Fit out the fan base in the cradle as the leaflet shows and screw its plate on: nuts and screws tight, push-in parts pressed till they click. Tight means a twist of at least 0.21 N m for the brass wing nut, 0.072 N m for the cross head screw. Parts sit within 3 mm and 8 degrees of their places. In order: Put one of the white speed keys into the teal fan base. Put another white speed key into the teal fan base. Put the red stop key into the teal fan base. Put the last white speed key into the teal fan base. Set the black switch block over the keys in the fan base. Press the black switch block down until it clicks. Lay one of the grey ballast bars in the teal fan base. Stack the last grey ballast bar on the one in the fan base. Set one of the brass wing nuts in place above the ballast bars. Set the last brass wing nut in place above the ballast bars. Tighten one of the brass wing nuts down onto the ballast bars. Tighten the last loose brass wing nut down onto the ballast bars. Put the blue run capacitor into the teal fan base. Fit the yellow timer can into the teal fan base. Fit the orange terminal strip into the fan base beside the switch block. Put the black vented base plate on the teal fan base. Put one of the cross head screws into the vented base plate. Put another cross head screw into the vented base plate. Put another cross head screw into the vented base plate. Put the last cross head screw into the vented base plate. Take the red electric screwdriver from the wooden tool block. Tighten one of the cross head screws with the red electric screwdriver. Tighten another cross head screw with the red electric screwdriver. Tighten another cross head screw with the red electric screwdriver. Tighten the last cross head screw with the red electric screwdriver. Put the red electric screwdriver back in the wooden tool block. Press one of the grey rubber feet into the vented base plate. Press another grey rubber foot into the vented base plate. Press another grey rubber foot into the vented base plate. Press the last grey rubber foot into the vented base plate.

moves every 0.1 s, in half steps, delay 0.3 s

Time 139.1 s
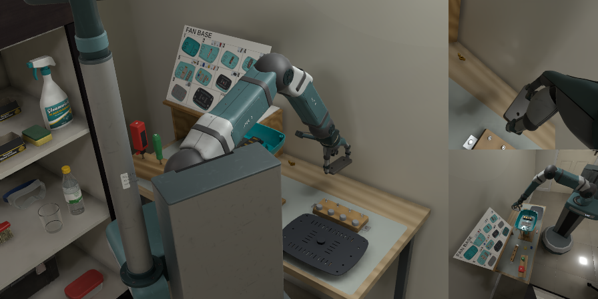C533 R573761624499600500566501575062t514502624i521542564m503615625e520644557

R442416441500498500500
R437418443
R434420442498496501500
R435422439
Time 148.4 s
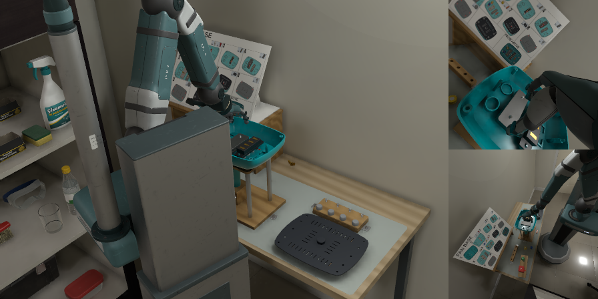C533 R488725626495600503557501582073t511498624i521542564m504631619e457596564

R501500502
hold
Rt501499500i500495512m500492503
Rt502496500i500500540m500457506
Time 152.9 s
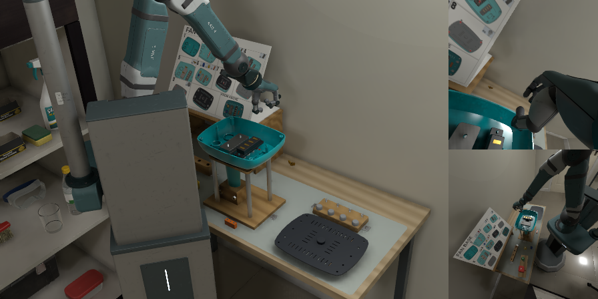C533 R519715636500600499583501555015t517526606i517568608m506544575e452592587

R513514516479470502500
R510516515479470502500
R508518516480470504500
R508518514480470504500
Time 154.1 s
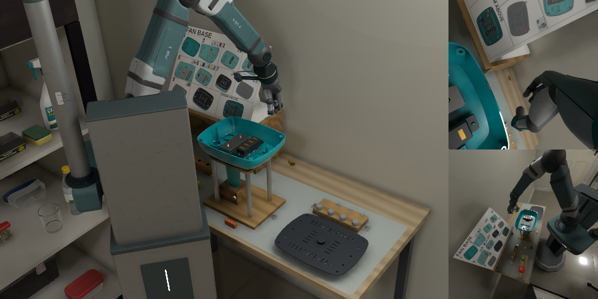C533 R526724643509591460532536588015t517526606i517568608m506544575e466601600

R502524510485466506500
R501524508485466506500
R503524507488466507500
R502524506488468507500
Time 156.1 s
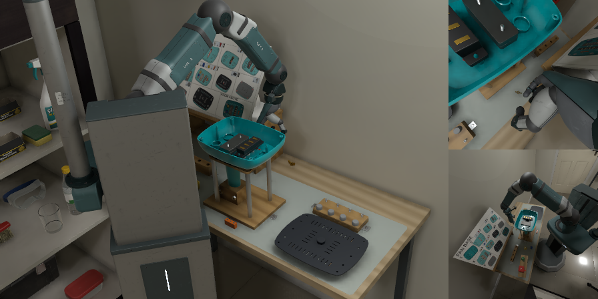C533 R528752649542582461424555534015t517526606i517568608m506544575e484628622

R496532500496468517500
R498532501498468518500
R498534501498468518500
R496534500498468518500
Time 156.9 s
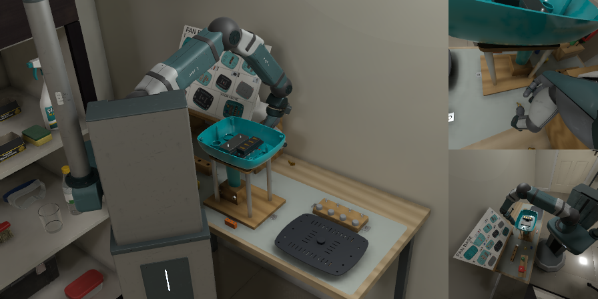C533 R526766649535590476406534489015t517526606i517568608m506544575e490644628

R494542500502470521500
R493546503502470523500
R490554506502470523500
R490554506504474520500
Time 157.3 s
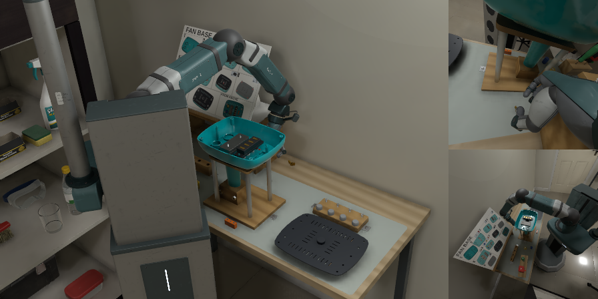C533 R525774650525595483407519468015t517526606i517568608m506544575e492653630

R493536505503484512500
hold
hold
hold
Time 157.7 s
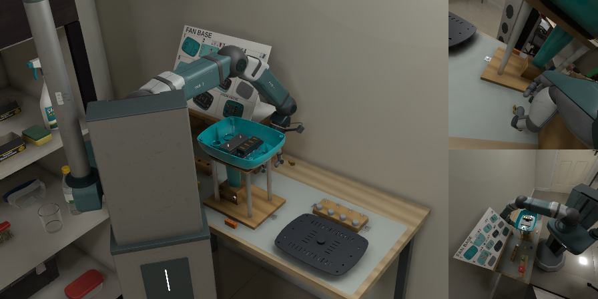C533 R522785651513599489413506450015t517526606i517568608m506544575e493667632

R491530506500494504500
R485554510501488508500
R488544509500490506500
hold
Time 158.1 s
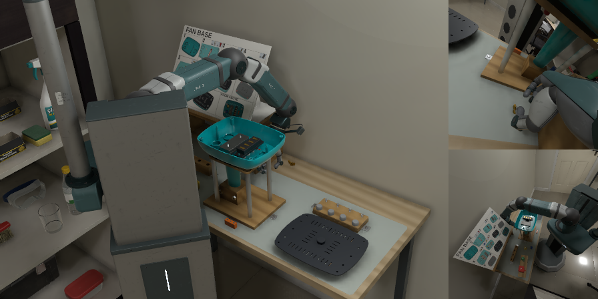C533 R522786651512599489414505449015t517526606i517568608m506544575e493669632

hold
hold
hold
R500500500
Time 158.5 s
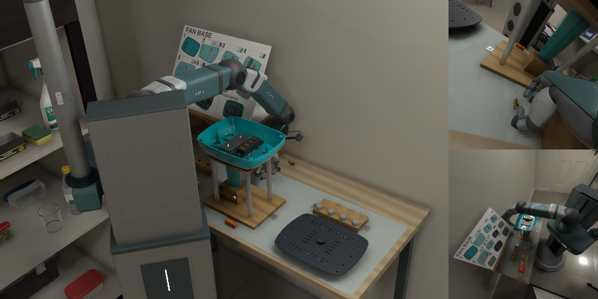C533 R520793653509599490417502444015t517526606i517568608m506544575e492679633

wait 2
R502512499
R503524501
R503528501
R503522501
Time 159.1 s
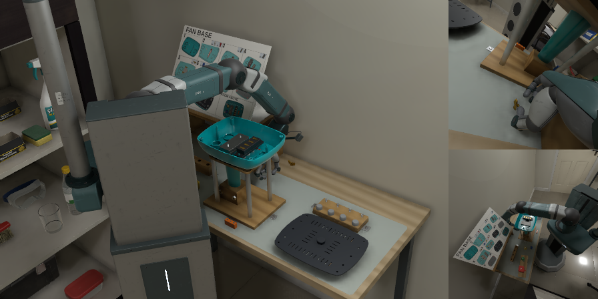C533 R520793653509599490417502444015t517526606i517568608m506544575e492678633

R500516500502498499500
R500510500
R500506500500500500500
hold
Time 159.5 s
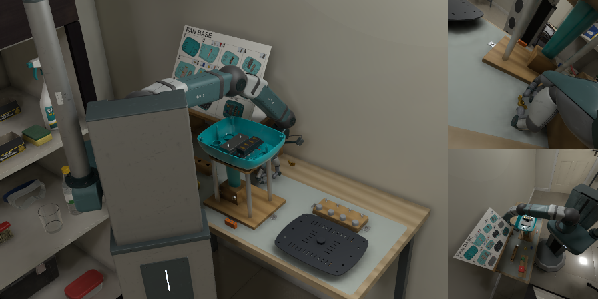C533 R521798653509599490417502444015t517526606i517568608m506544575e492685633

hold
Rt501505500i501496500
hold
Ri501496500
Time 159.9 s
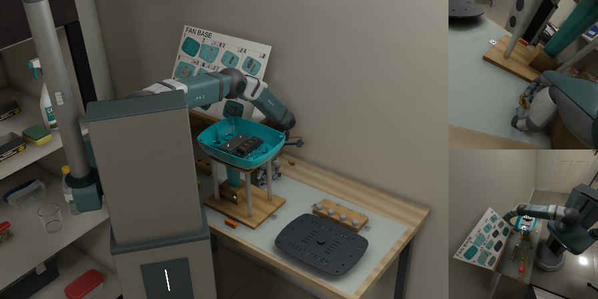C533 R521799653509599490417502444015t517526606i517568607m506544575e492686632

Ri500496501
Ri500496501
Rt500502500i500496500
Rt500503500i500495500
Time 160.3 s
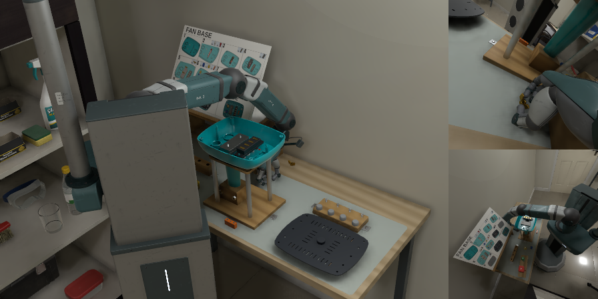C533 R521800653509599491417502444009t517530606i518564607m506544575e492686632

Rt500503500i500495500
Rt500503500
Rt500499500i500500499
Rt500501498i500498498m500500498
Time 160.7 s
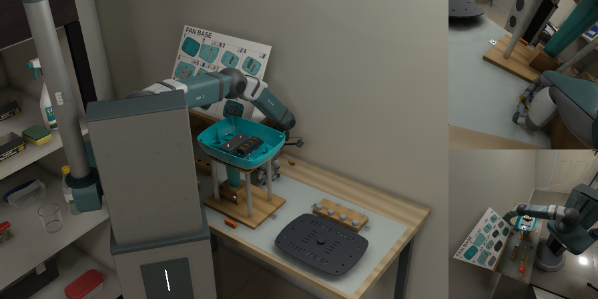C533 R521800653509599491417502444005t518532606i518560607m506543575e492686632

Rt501503498i501496498m500500497
Rt501504498m500500497
Rt501505499i501495499m500500497
Rt500505498m500500497
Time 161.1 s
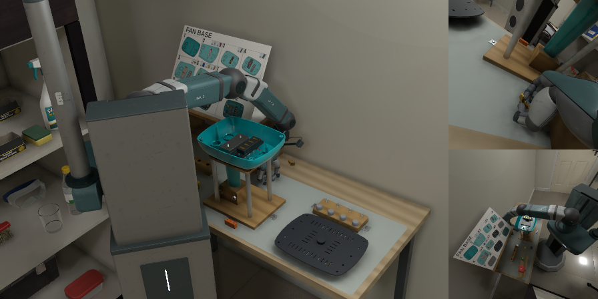C533 R521800653509599491417502444003t517533606i518558607m506544574e492686632

Rm500500497
Rt500506498i500495498m500500497
R500496500t501504498m500500497
R506470498i501496498m500500497
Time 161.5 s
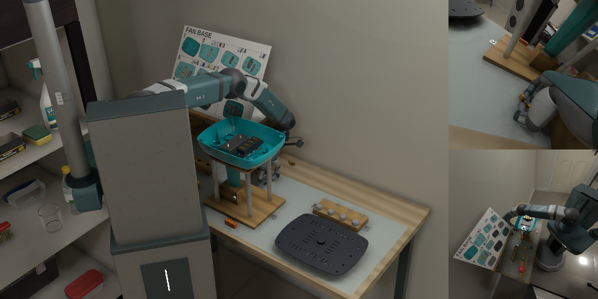C533 R521800653509599491417502444001t518534606i519557607m506544570e492686632

R512440493502502499500t501503499m500500497
R522416489503506497500i500497498m500501498
R529404486503508497500t500502500i500498499
R532398488503508497500t500503499i500497499m500500501
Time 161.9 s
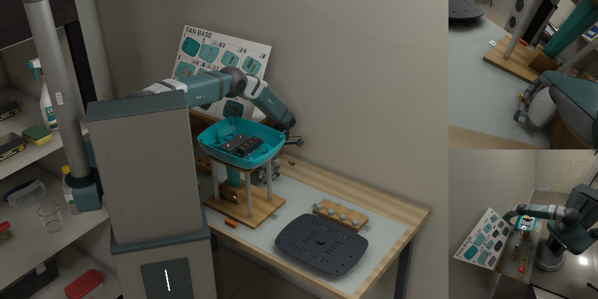C533 R522795653509599491417502444001t518534606i519557608m506544566e493679632

R531396490503506497500i501496498
R528394494502506495500t501504498m500500499
R526392496504506494500t501505498i501495497
R522392500504504494500m500501498
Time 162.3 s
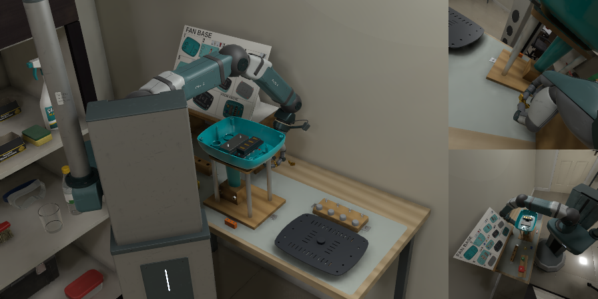C533 R527778650511599493415506448002t518534606i518557608m506544565e495663629

R519394503503502497500i501494497
R511394502503502497500
R503392497503502497500m500500499
R487394488
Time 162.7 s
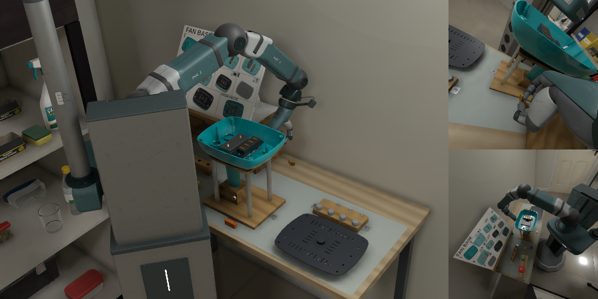C533 R533755649516599496413512452002t518534606i519557608m506545564e493645624

R473398480498500501500
R455408473495498504500
R440420463494498507500
R429434455493498509500
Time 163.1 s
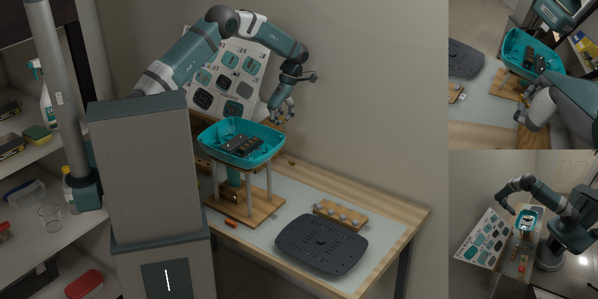C533 R533732648518598498413515453002t518534606i519557608m506545563e488629619

R423444451493498509500
R416460449493496509500
R409476448494494507500
R406496447495494504500
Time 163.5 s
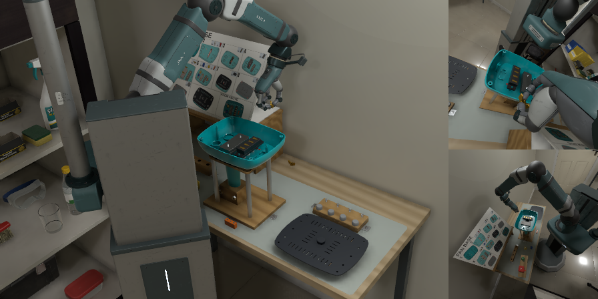C533 R519713639514599495413510451002t518534606i519557608m506545563e475611610

R406516447497492503500
R413538453497490503500
R422556460497490503500
R450578477497494503500
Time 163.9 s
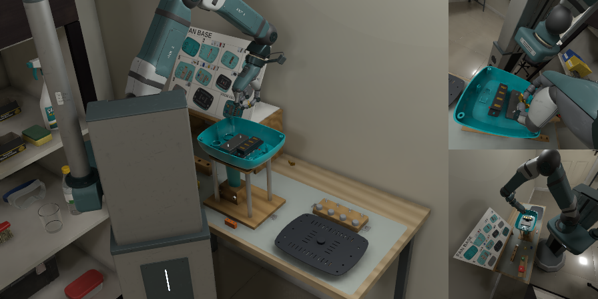C533 R502709630512599493415506448002t518534606i519557608m506545563e466602604

R477592490497496503500
R495586498
R502566499
R501536497
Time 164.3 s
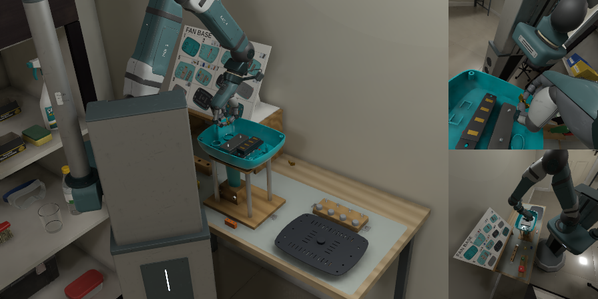C533 R486720622511599492418504443002t518534606i519557608m506545563e461600605

R499512498500500500500
Ri501495497
Rt500502499i500497498
Ri500498499m500500502
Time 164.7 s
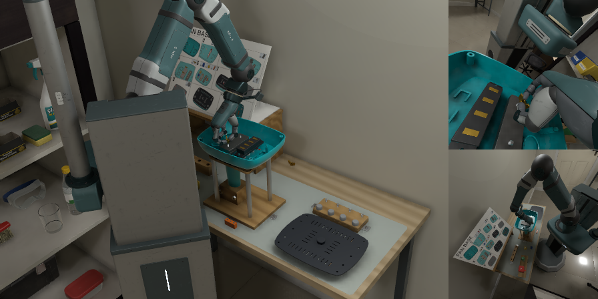C533 R486734621510599491418502442002t518534606i519557608m506545563e468608612

Rm500499503
hold
Rm500500502
hold
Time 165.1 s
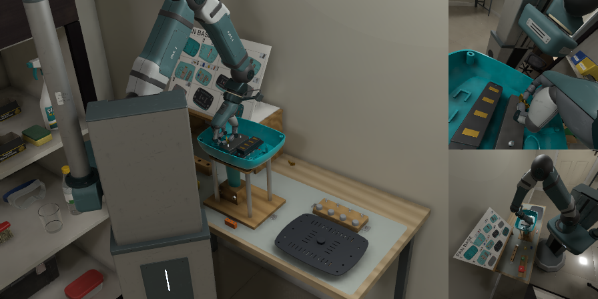C533 R486735621509599491418502442002t518534606i518557608m506545563e469608612

hold
R503498501496504501500
R504498500493506503500
R504502499494504502500
R502506499
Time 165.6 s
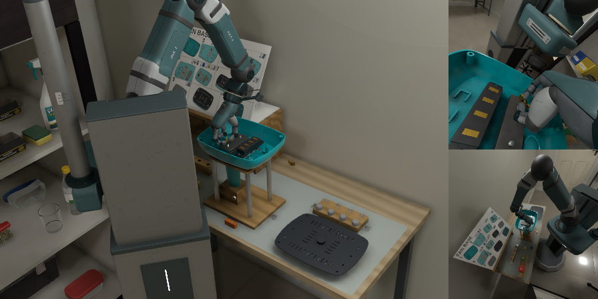C533 R486735621509599491418502442002t518534606i518557608m506544566e469608612

R500506500
R500506500
R500506500
R500506500
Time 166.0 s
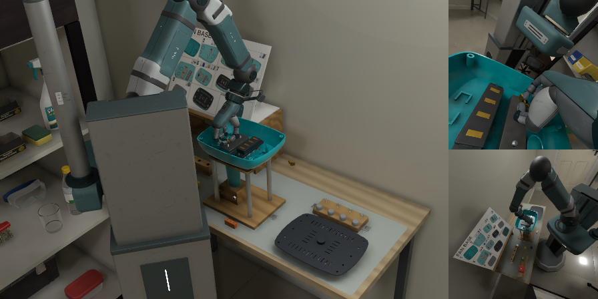C533 R486735621508599487417499444002t518534606i518557608m506544566e470609613

hold
hold
hold
Rt500501500m500500501
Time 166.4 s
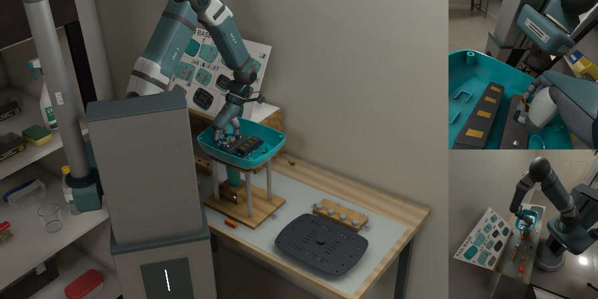C533 R486736621508599487417499444002t518534606i518557608m506544566e471610614

Ri500499500m500500501
Rt500499500i500501500m500500499
R500498500t500497500i500503500m500500499
R500494500t500495500i500505499
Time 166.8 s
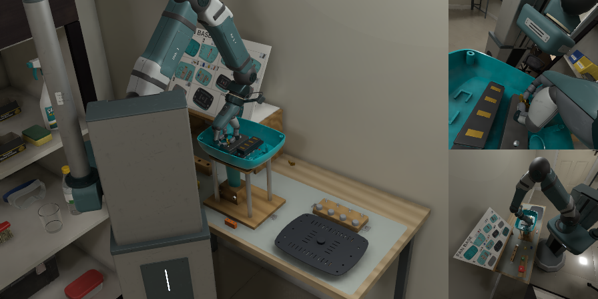C533 R486736621508599487417499444002t518534606i518558608m506544566e471610614

R500484500t500494500i499509499m500499504
R500462500i499507499m500500506
R500444500i499503500m500500506
R499460498m500500505
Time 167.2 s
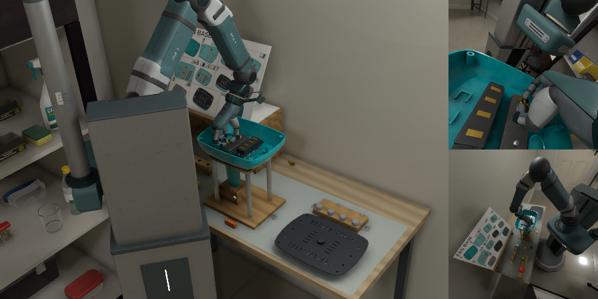C533 R486736621508599487417500444006t518531606i518561608m506544566e470610613

R500486500
hold
hold
R504482500500508494500i500501500
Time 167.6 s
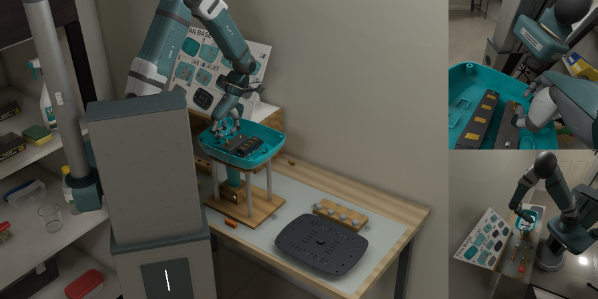C533 R486727621508599487417500444013t518527606i517567607m506544572e466605609

R509466501500516485500
R511468502500522478500
R512480504501526476500
R515488505501526476500
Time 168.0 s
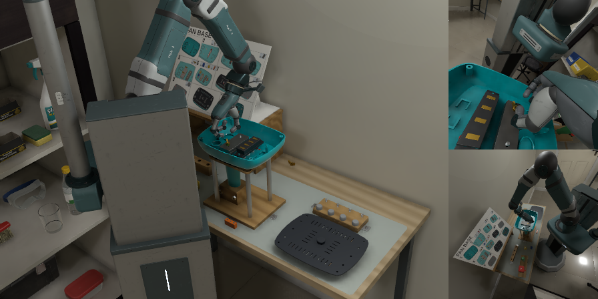C533 R487726621509599487416501446013t518527606i517567608m506544574e466604608

R515492505501528476500
R515494505502530478500
R514496503504530477500
R516498502505530479500
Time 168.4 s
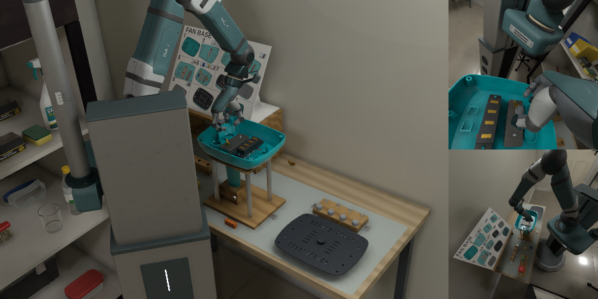C533 R490721622523596484409516462014t518527606i517567608m506544574e461600603

R517496504505530479500
R515498505505530479500
R515498505507530480500
R515498505507530480500
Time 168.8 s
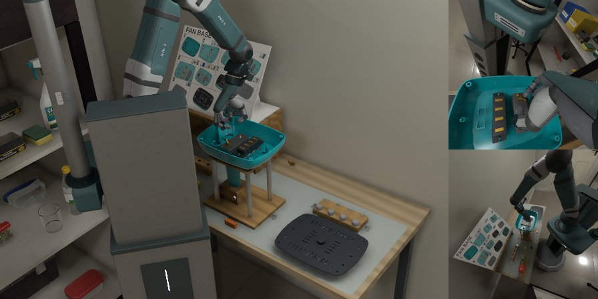C533 R494719623536591480407532483014t518527606i517567608m506544574e459598600

R517496504508530482500
R517496504508532482500
R517498504509532484500
R517498504509532484500
